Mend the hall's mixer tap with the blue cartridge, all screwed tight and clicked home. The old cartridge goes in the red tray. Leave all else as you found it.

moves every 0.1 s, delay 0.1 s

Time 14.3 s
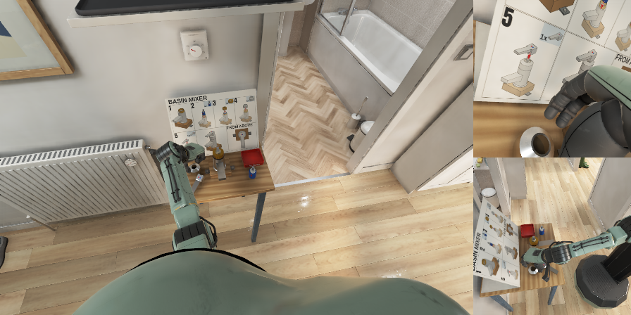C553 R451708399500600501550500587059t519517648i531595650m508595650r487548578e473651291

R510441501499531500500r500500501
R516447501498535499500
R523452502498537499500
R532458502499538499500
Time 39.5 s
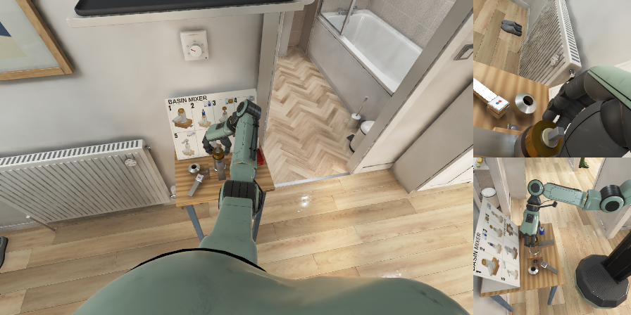C554 R481693401500600500405500533046t520523649i531588650m508588650r487551568e503639311

R499500498500535500500t500496500i500504500m500504500
R499500499500535500500t500497500
R499500501501535500500i500502500r500499503
R499501501501534500500r500498507
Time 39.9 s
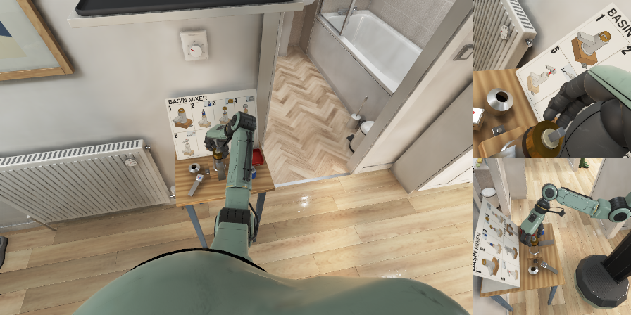C553 R480692401500600500436500577053t520520649i531592650m508592650r487551568e499651297

R499500500500534499500r500497508
R499500499500533499500r500499507
R499500500501532499500i499500500r500499505
R500501500500532499500r500500503
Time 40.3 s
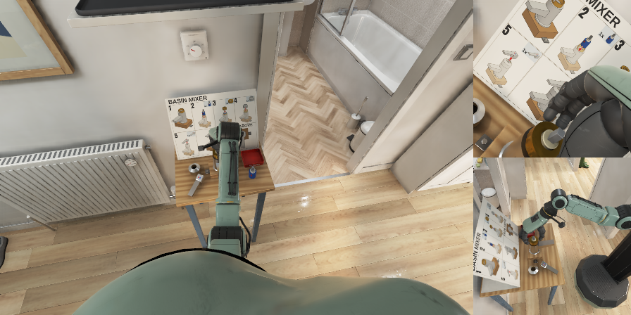C553 R480692401500600500482500598053t520520649i531592650m508592650r487549578e494656289

R500500500500532499500
R499501500500532499500r500500501
R499501500500532499500
R499500500500533499500
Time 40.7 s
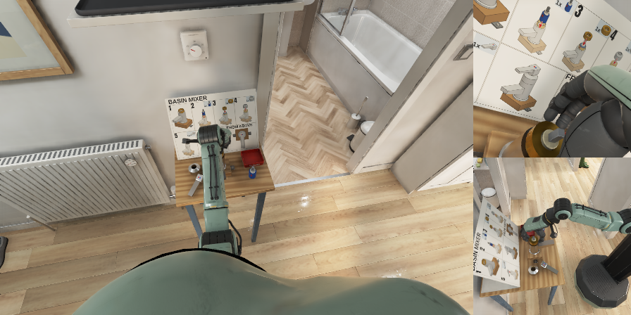C553 R481693401500600500531500595053t520520649i530592650m508592650r487548580e488656288

R499500500500534499500
R499501500499535499500
R499501500499536499500
R499500501499536499500
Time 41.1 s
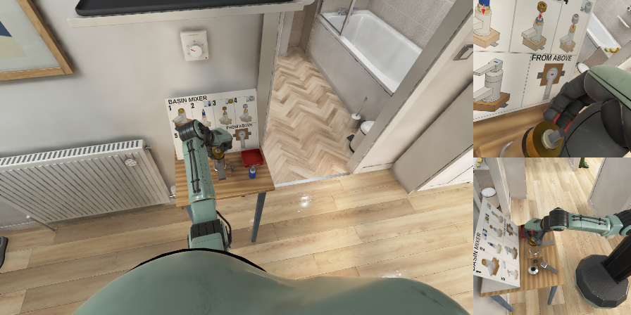C553 R481693401499600501575500566053t520520649i530592650m508592650r487548580e482651295

R499499500499536499500
R499499500499536500500
R500500500499534500500t500503500i500497500m500497500
R500499500499529499500t500505500i500495500m500495500
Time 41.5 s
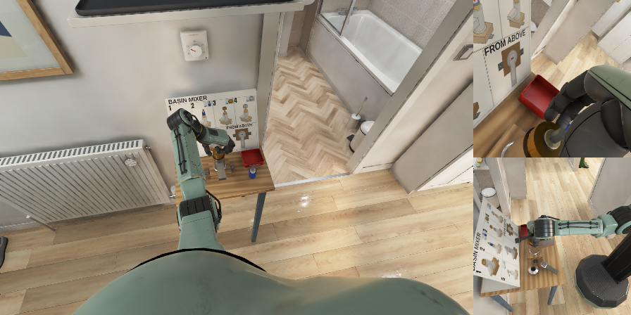C553 R481693401499600501598500517052t520520649i530591650m508591650r487548580e476639308

R500499500499516499500t500505500
R500499499499495500500t500501500i501500500m501500500
R500499499499478500500t501509499i500498500m500497499r500500499
R500500499500469500500t502522495i499491498m500490497r500500497
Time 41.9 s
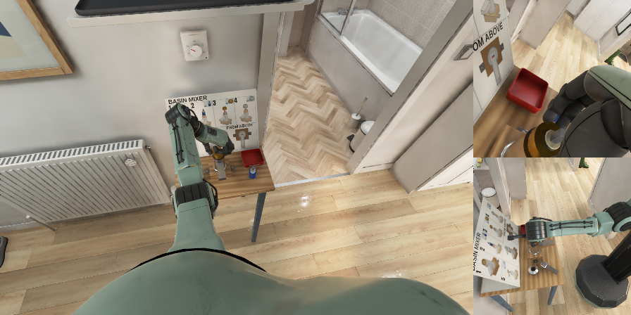C554 R480693401500600500598500519045t520524649i531588650m508588650r487548580e476639308

R500500499500465500500t503534490i498484496m499484495r500500496
R501500499500464500500t501530491i499487497m500486495r500500496
R501500500500463500500t500528492i499486497m500485496r500500497
R501500500500463500500t500525494i499488498m500487497r500500497
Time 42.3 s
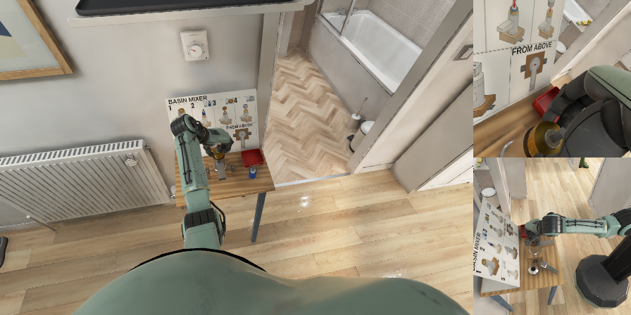C553 R480693401501600499574500567041t521527648i531586649m508587649r487548575e482650295

R501500500501464501500t499521495i499490498m500489497r500500497
R501500500501465501500t499517497i499493499m500492498r500501497
R501500500500466500500t499512497i499495499m500494498r500501497
R501500501500467500500t498509498i499497499m500495499r500501497
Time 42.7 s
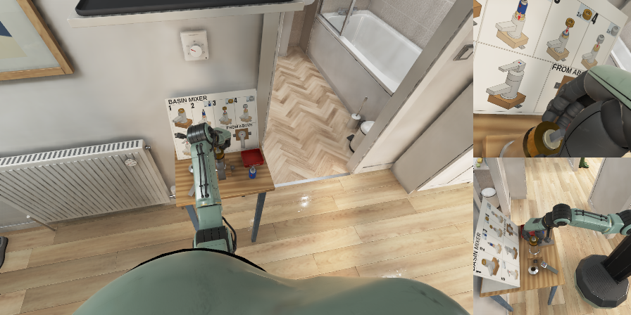C553 R480693401501600499529500596042t520526649i531586650m508587650r487549571e488655288

R501500500500468501500t498507499i499498500m500497499r500501497
R502500500500468501500t499509499m500496499r500501498
R502500501500467501500t499514497i499495499m500493498r500502499
R501500501500467501500t499515497i499494499
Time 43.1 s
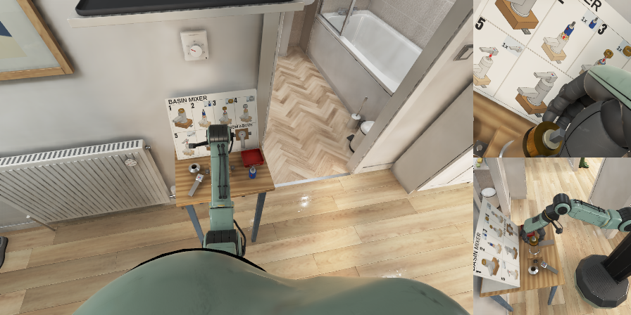C553 R480692401501600500480500598042t520525649i531586650m508587650r487551568e494655289

R501500501500467501500t499514497
R501500501500466501500
R501500501500466501500
R501500501499466501500
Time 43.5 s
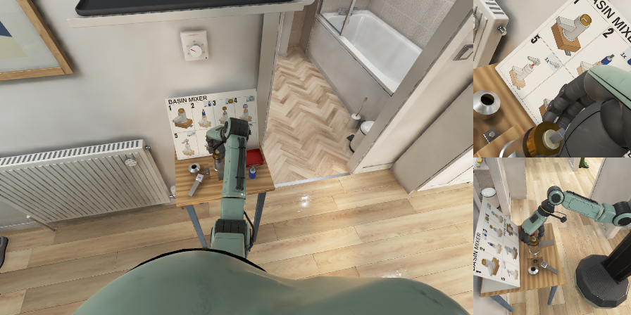C553 R480693401501600500434500575042t520525649i531586650m508587649r487552568e499651297

R501500501499465500500t498513498
R501500502499464500500
R501500501499465501500t499508498i500497499m500496499
R501500501500470501500t500502500i500499500m500499500
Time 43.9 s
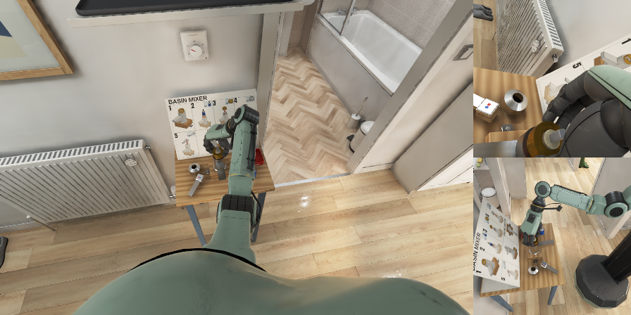C553 R480693401501600500405501531042t520525649i531586650m508586649r487552568e503639311

R501500501500481501500t500499500i500501500m500501500
R500499501499502500500
R500500501499520500500t499500500i500501500m500501500
R500500499500530500500t500499500i500501500m500502500
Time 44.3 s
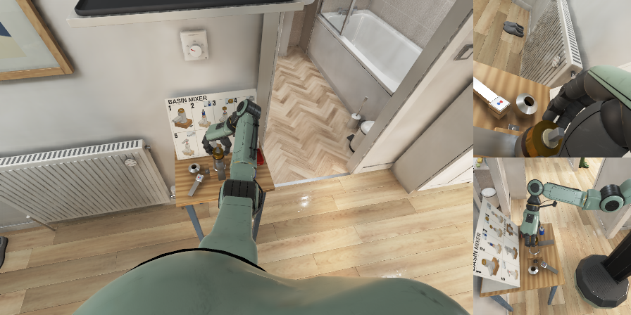C554 R480693401500600499405500530046t520523649i531588650m508588649r487552568e503638311

R500499499500535500500t500496500i500504500m500504500
R499499499500536500500i499504500
R499500500501535500500r500499502
R499501500501534499500i500501500m500501500r500498506
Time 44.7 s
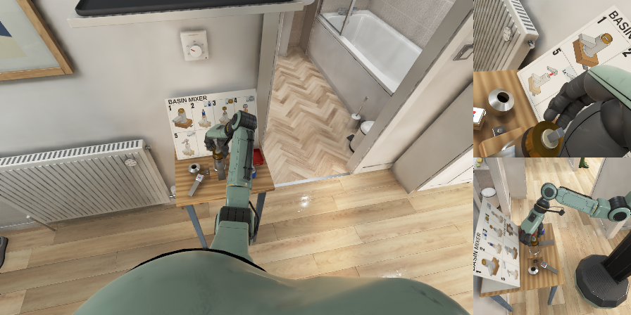C553 R480692401500600500434500575053t520520649i530592650m508591650r487551568e499650297

R500500500500533499500t499500500r500499506
R499500500500533499500r500499507
R499500500500533499500r500499506
R499500500501532499500
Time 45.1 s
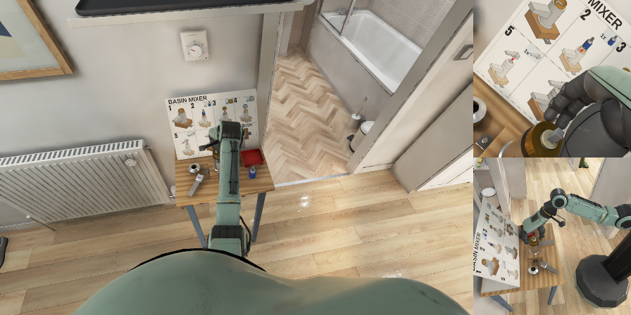C553 R480692401500600499480501598054t519519649i531592650m508592650r487549577e494655289

R499500500501531499500r500499502
R499501500500532499500r500499501
R499500500500533499500
R499500500500533499500
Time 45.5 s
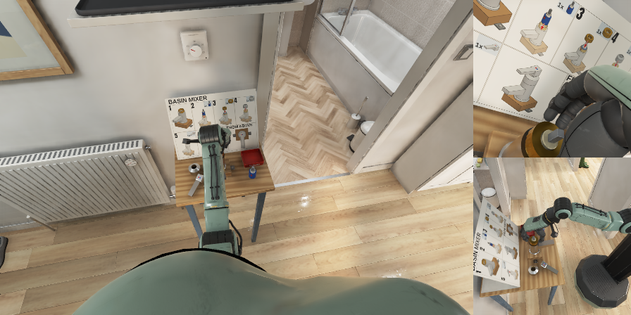C553 R480692401500600500529500596053t519520649i531592650m508592650r487548579e489656288

R499501500499533499500
R499501500499534499500
R500500500499535499500
R500500500499536499500
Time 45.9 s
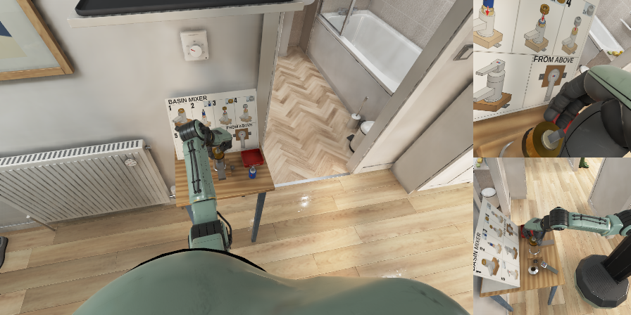C553 R481692401499600500573500568053t519520649i531592650m508592650r487548580e482651295

R499500501499536499500
R499500501499536499500
R499499500499535500500t500503500i500498500m500498500
R500499499499530500500t500506500i500495500m500495500
